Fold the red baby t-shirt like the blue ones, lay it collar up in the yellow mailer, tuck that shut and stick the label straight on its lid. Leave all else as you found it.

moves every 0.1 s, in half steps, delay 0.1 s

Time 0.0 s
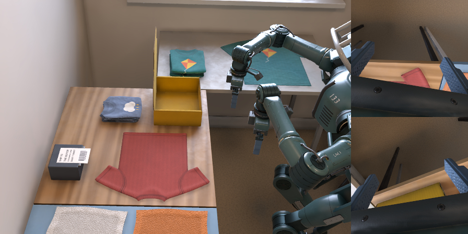C542 R570775595499600500479500402110e619732651 L580762514501600500479500402110e597718443

hold
R503486498499498496500 L488484497501502502500
R508466491500496490500 L471460492
R512452486499494486500e491468482 L462444489501504504500
R513448485499492486500e493458480 L457442490501506504500
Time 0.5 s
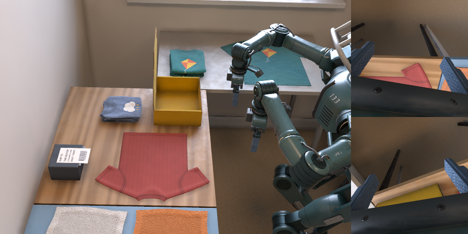C542 R572769593505600499481500402110e618728649 L575755513499600501477501403110e598716443

R513448487499492486500e494454479 L456440488501506504500
R513450487498494484500e495454476 L456440488501504504500
R513450487498494484500e500450477 L456442488502504506500
R513448487499494486500e499452473 L457442490502504506500e505468514
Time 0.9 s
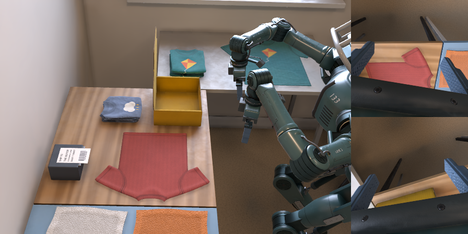C542 R575758590517599499487501401110e617718644 L565742511496600502474501404110e597712446

R512448486499492486500e499454473 L459440489500504507500e509458516
R513448487499492486500e500456470 L459440489499504506500e509456518
R511448489499494486500e501458469 L456442488501504504500e506462521
R511448489498494484500e502460466 L456442488502504506500e501470524
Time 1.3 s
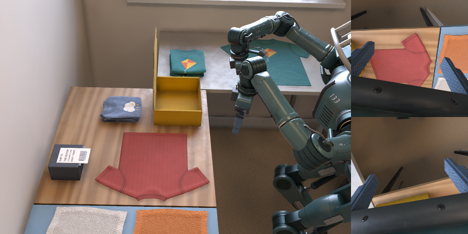C542 R577747588527596499492501400110e617708638 L556730508492600503471501404110e599704450

R513448487498494484500e502460466 L456442488502504506500e502468526
R513448487499494486500e503460465 L457442490501506504500e504462532
R513448487499492486500e510448454 L457440490499506506500e502466536
R513448487498492484500e522430440 L457442490500504507500e496474538
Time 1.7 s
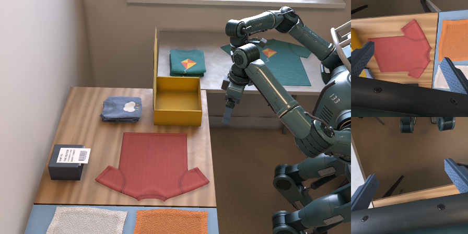C542 R580736585538593500498501400110e618699630 L546717506489599504467500406110e599697457

R508460491499496488500e523438447 L468458491501502504500
R502482496e512470473 L486480495
R500498500
hold
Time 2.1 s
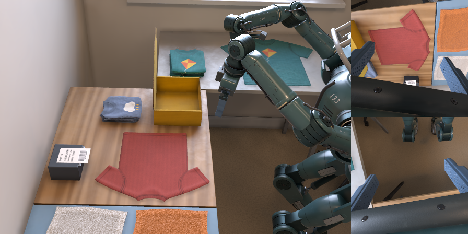C542 R581731584543590500499500400110e621691623 L542711505487599505466500406110e599694461

L500500500
R493496498502506503500
R482492493504518509500
R476488491507526512500
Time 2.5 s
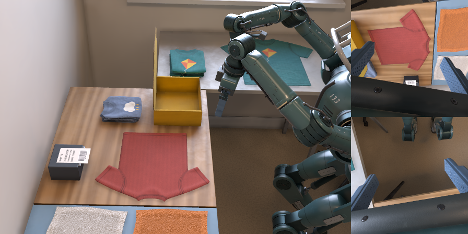C542 R579730583540592499494502400110e621690622 L542711505487599505466500406110e599694461

R474486492508528514500
R472486493508526514500
R474486492507526512500
R474486492507528512500
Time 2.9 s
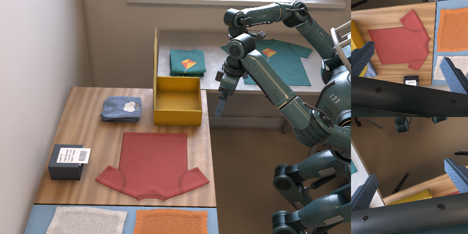C542 R574727581531595497474506404110e622689619 L542711505487599505466500406110e599694461

R472486493508528514500
R472486493508526514500
R475486494507526512500e505488476
R475486494507528512500
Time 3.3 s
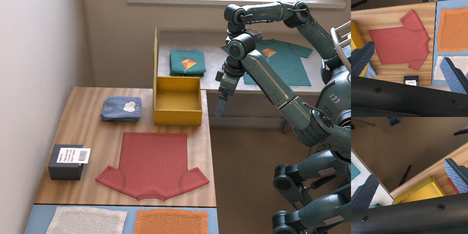C542 R568724580521598497454507411110e622687614 L542711505487599505466500406110e599694461

R474484492508528514500
R472486493508528514500
R474486495508526514500
R474484495507526512500
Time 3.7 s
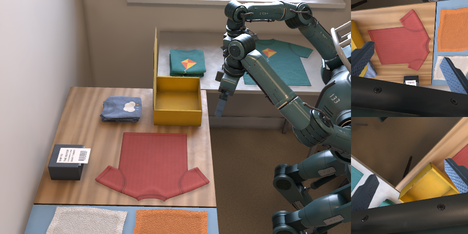C542 R563721579511599500436506423110e622686609 L542711505487599505466500406110e599694461

R474484495507526512500
R474486495508528514500
R474486495508528514500
R475484494507526512500
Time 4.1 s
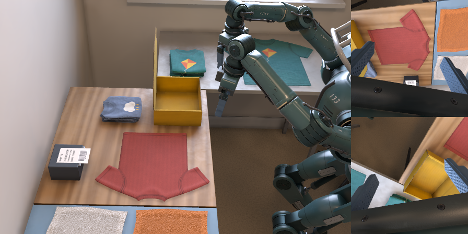C542 R557717577501600504421503438110e622686604 L542711505487599505466500406110e599694461

R474486495507526512500
R479488496506520511500
R492494496504510505500
hold
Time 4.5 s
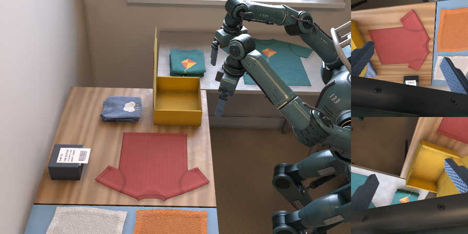C542 R553715576496600508413500450110e620688598 L542711505487599505466500406110e599694461

hold
hold
B503500501
B512502505
R498502501 B524504510
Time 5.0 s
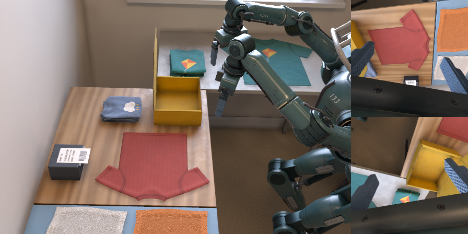C542 R553715576496600508413500450110e618688598 L542711504487599505466500406110e597694460

B536506514
B546507518
B554508522
B559509524
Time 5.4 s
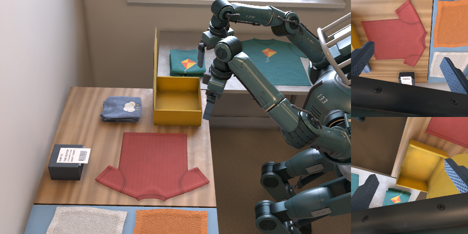C542 R535715571495600508416500446110e597688596 L527711499487599504471500404110e583694457

B563510526
B565511527
B565511526
B562510525
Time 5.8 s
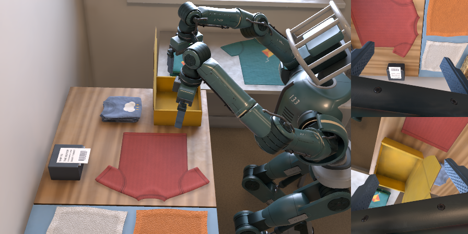C542 R505715561495600507420500440110e565688590 L503711488487599503478500402110e562694451

B557509523
B549508520
B540506516
B530505512
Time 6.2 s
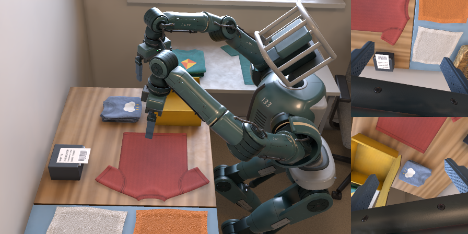C542 R481715550495600507424500435110e541688584 L484711478487599502484500401110e546694445

B518503508
B507501503
hold
hold
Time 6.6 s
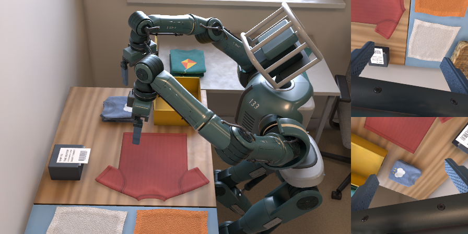C542 R474715547494600507426500433110e535688582 L478711474487599502486500401110e543694443

hold
hold
hold
R503502500500500500460 L502502503500498500460
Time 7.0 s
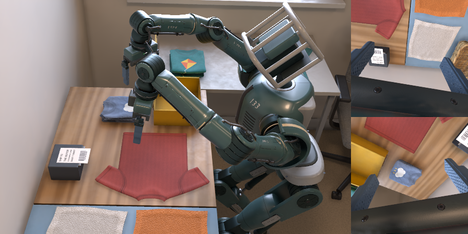C542 R474715547494600507426500433110e536688582 L479711475487599502486500401110e543694443

R518512507500506500500 L514518509503488498500
R534524512499512498500 L528532517505476494500
R543530517499514498500 L534540522505470494500e517506477
R544530514499512498500 L533540523505470494500e521498479
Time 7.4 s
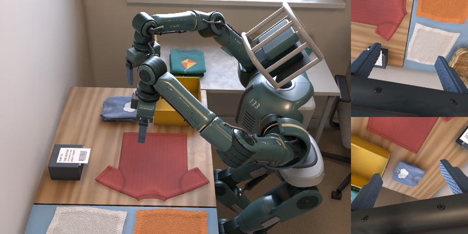C542 R479718549495600507422500437087e539682592 L482716477489599503498502400082e545696440

R544530514499512498500 L534540522507470492500e520500480
R544530514499514498500 L534540522507470492500
R545532516499514498500 L534542522505470494500
R545530516499514498500 L533542523505470494500
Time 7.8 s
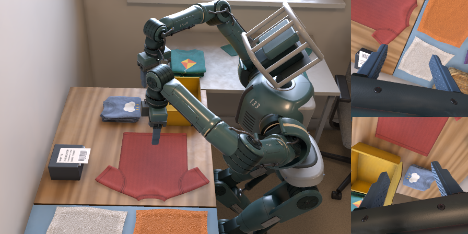C542 R488725552496600506416500445070e544677602 L490725482493600505521506402070e548697435

R544530514499514498500e511494544 L534540522507470492500
R544530514499514498500e509498541 L533540523507470492500
R542532516499512498500 L533540523508470494500
R544530514499512498500e512498536 L534540524507470492500
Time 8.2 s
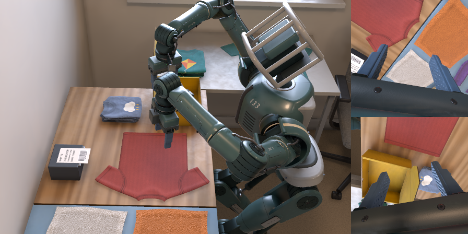C542 R498732555498600506411501454070e548676610 L497734487497600508542508410070e550699432

R544530514500514497500e506504538 L534540522507470492500
R542530516500514497500 L533542523505470494500
R542530516499514498500 L533540523505470494500
R541532514499512498464e510502530 L533542523507470492470
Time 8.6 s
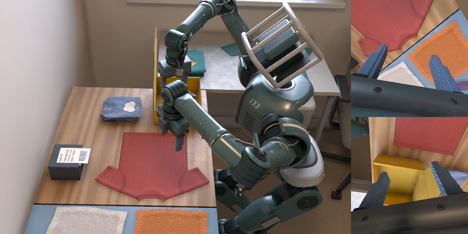C542 R507738558499600506407502463070e550676618 L504742492499599511562509422070e552701429

R528548511500512500500e496508521 L530552520506470495500
R510564507500514500500e488510507 L526562518505472494500
R503572508502514499500 L525566516505472494500
R503574508503514500500 L525566516505470494500
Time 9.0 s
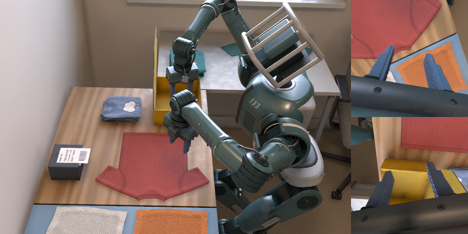C542 R512750561500600505404502473046e548678620 L511754496501599515577509437042e553705426

R505572506501512502500 L527566515505470494500
R505572506501512502500 L527566515505470494500
R503572508501514502500e470526500 L525566516504470495500
R503574508501514502500 L525566516504472495500
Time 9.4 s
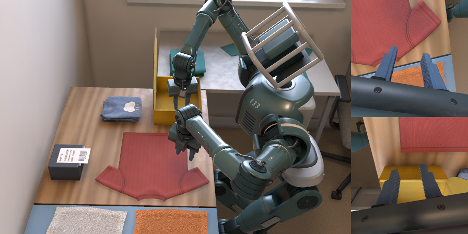C542 R512765562500600507402501482034e543681619 L516768500502598519590507457040e552709424

R503574508501512502500 L525568516505472494500
R505572506501512502500e466532496 L527568515506470495500
R504572505501514502500e461542502 L527566515506470495500
R503572508501514502500e459550506 L526566518505470494500
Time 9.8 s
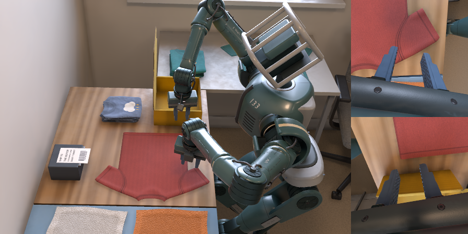C542 R513781563500600508400501492034e536688619 L522783503501597523597504477040e550713424

R503572508501512502500e458556507 L525566516505470494500
R505566506500512500500e462558509 L524562515504474495500
R502542503500508500500e476538505 L514538509502484496500
Re491516502 L505514504
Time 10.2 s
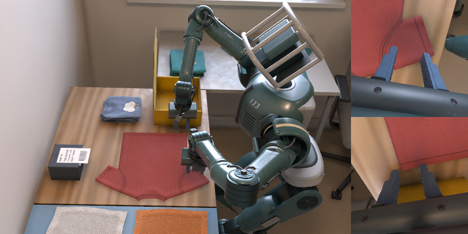C542 R514796565501600508400500501034e529699620 L528796507501597526600500497040e547716425

R500500500
hold
R498502501 L500500500
R500510503 L502508503
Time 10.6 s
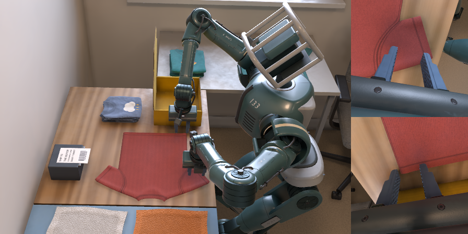C542 R514797565500600508400500501034e529699620 L528796507501597526600500498040e547716425

R500520503 L502518506
R501524504 L503524508
R500524503e488522501 L503524508501498502500
R501524504e488528507 L503522508e488518504
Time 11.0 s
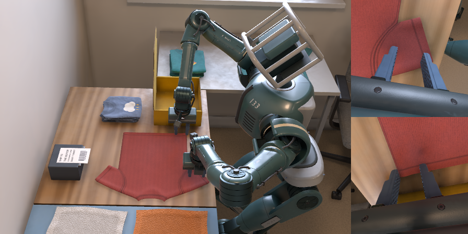C542 R514801566500600508400500501034e527702620 L529801508501597526600500499040e544718427

R498524504e488528507 L502520509e488522504
R500514503e492518503 L501514504e494516502
hold
hold
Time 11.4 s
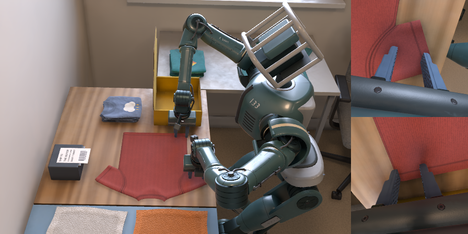C542 R514804566500600508400500502034e525706622 L529804509500596526600500499040e542721427

R500500500
hold
R500502500 L500502500
R500504500 L500504500
R500506500503500500500 L500506500
R500506500 L500506500
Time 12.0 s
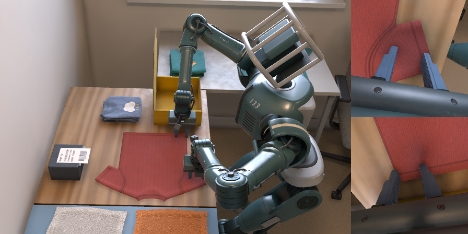C542 R514805566500600508400500502034e525706621 L529804509500596526600500499040e542721427

R500506500500500500500 L500506500
L500506500498500501500
L500506500
L500506500
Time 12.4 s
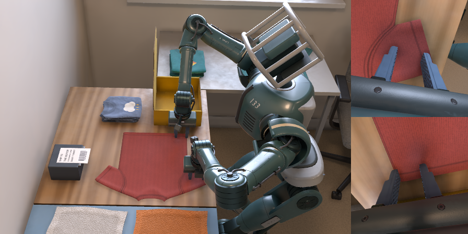C542 R514805566500600509400499501034e525706621 L529805509500597526600501499040e541722428

L500506500
L500506500
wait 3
R500506500502500499496 L500506500500500500495
hold
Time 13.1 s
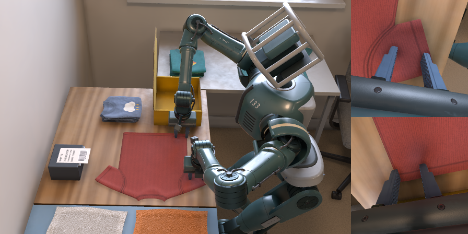C542 R514805566499600509400499501033e525706621 L529806509500597526600500499037e541722428

R500504500499500498500
L497504500
R501506502
hold
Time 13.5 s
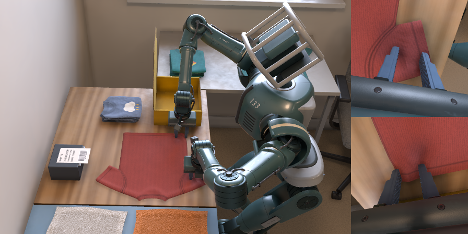C542 R514805566499600509400499501030e525706621 L529806509500597526600500499035e541722428

hold
hold
hold
L499506498
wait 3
L497504500
hold
hold
L500506500
hold
hold
L499504498
hold
hold
L500506500
hold
hold
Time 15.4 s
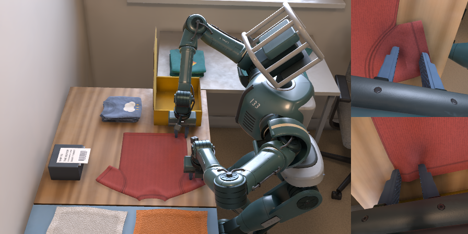C542 R514805566499600508400499501030e525706621 L529806509500597526600501499035e541722428

hold
hold
hold
L499504498
hold
hold
L500506500
hold
hold
hold
hold
hold
hold
L499504498
hold
hold
L500506500
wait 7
L499504498
R503508500502500499496 L499504498500500500495
R503506500
R501506502500500497497 L500506500
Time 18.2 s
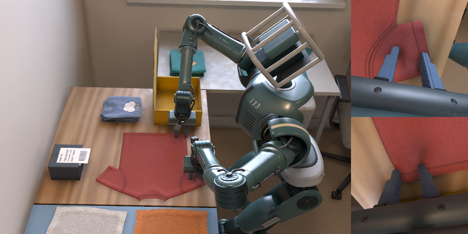C542 R514805566499600509400499501026e525706621 L529806509500597526600500499030e541722428

R501506502
R501506502500500497497 L499506498500500500495
hold
hold
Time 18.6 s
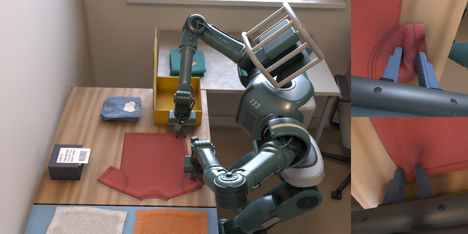C542 R513805566500600509400500501020e525706621 L529806509500597526600500499025e541722428

hold
R503506500502500499497 L497504500500500500495
hold
R503506500500500500497 L500506500
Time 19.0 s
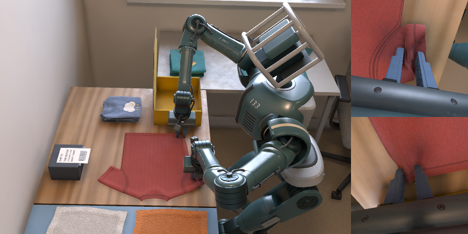C542 R513805566499600509400499501018e525706621 L529806509500597526600500499021e541722428

L500506500
hold
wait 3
R501506502500500497503
L500504500
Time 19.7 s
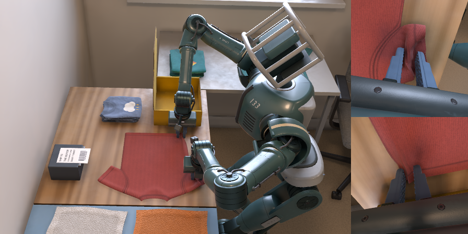C542 R514805566499600509400499501018e525706621 L529806509500597526600500499020e541722428

R501506502
R501506502502502499497 L500506500
hold
hold
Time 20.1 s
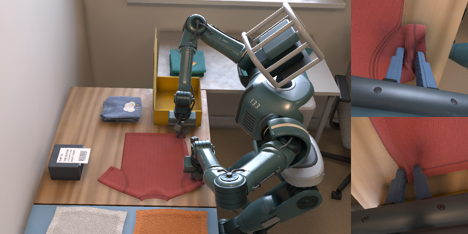C542 R514805566499600509400499502015e525706621 L529806509500597526600501499020e541722428

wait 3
R501506502499500498503
hold
L500504500
R501506502502500499497
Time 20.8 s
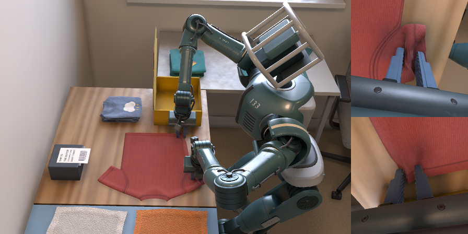C542 R514805566500600508400499502018e525706621 L529806509500597526600501499020e541722428

L500506500
hold
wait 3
R501508502502500499503
hold
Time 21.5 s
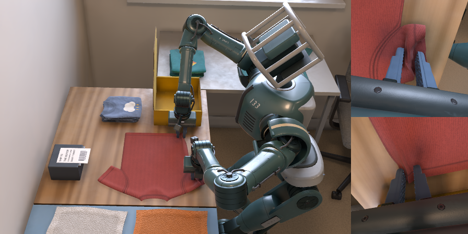C542 R514805566499600509400499501015e525706621 L529806509500597526600501499020e541722428

R501506502
R501506502499500498497
hold
hold
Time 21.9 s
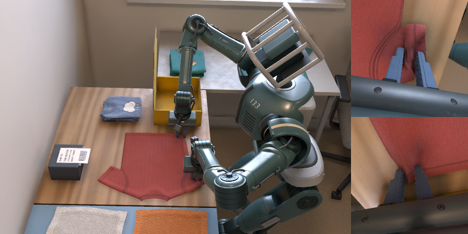C542 R514805566499600509400499501015e525706621 L529806509500597526600501499020e541722428

hold
L500504500
hold
L500506500
R501506502502500499503
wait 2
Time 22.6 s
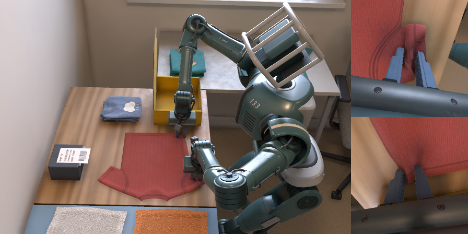C542 R514805566499600509400499501018e525706621 L529806509500597526600501499020e541722428

R501506502499500498497
hold
hold
R501506502502500499500
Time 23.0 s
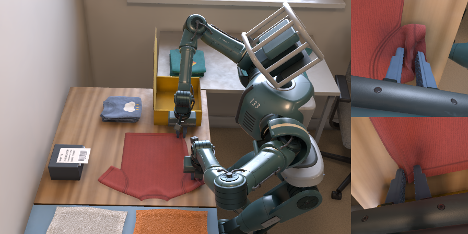C542 R514805566499600508400499501015e525706621 L529806509500597526600501499020e541722428

hold
L500504500
hold
R501506502502500499503 L500506500
hold
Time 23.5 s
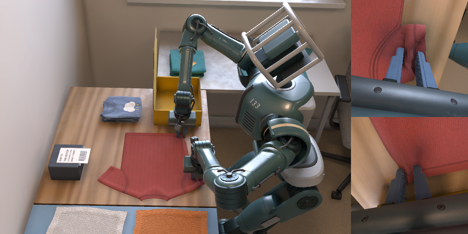C542 R514805566499600509400499501017e525706621 L529806509500597526600501499020e541722428

hold
R501506502499502498497
R501506502499502498495 L500506500500500500495
hold
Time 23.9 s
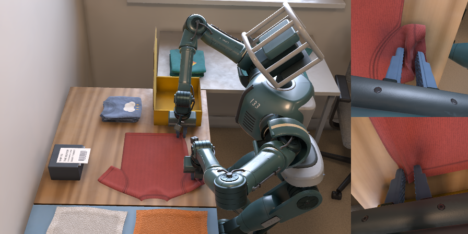C542 R514805566499600508400499502013e525706621 L529806509500597526600501499019e541722428

R503506500502500499497
L499504498500500500497
hold
L499506498
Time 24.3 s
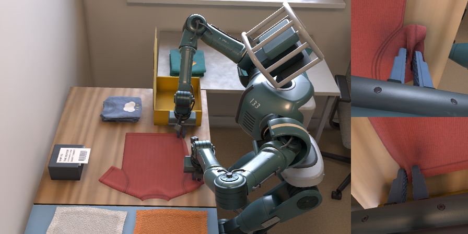C542 R514805566499600509400499502011e525706621 L529806509500596526600501499013e542722427

R501506502500500497497 L500506500500500500497
hold
R501506502500500500503
hold
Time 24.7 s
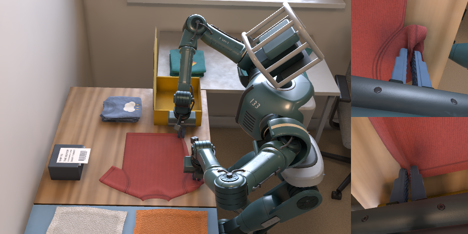C542 R514805566499600509400499501008e525706621 L529806509500596526600501499010e542722427

R501506502502500499497 L499506498499500498497
hold
hold
R501506502499500498503
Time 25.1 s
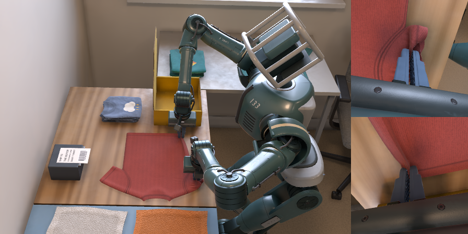C542 R514805566499600509400499501004e525706621 L529806509500597526600500499005e541722428

R501506502499500498495 L500506500500500500495
hold
hold
hold
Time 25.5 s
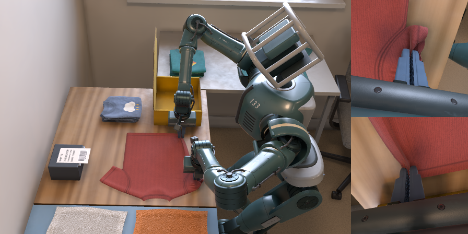C542 R514805566500600508400500501003e525706621 L529806509500597526600501499003e541722428

L500504500
hold
L500506500
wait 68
R506502501502500499500 L504502499
R510498500 L507498500
R513496500 L509494498
R513494500 L512492499499500498500
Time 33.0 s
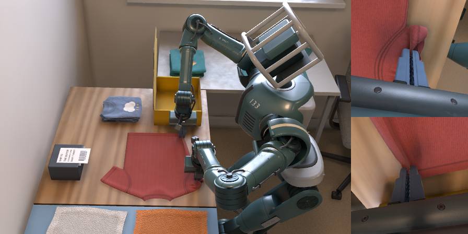C542 R515805566500600509400500501003e525706621 L530805509500597526600500499003e542722427

R513494500500500497500 L514494499499500496500
R517498499 L517496499500500493500
R520500500500500497500 L518500501500500493500
R520500500500500497500 L520500500500500493500
